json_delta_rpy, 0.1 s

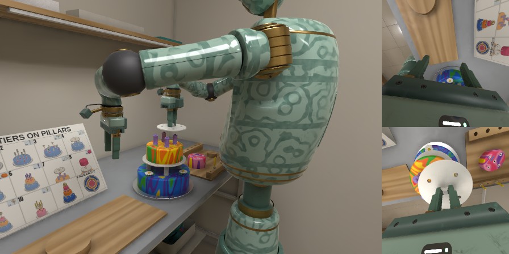R 384 -139 1079, 0 0 -100, -26 -97 0, 17. L 485 168 1031, 1 2 -100, 76 -65 0, 76. Base. Camera 53 824 1292, 24 -95 -21, -96 -26 6

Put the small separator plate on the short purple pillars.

{"right": {"position": {"x": 2.8, "y": 10.4, "z": -3.0}, "grip": 0.00}}
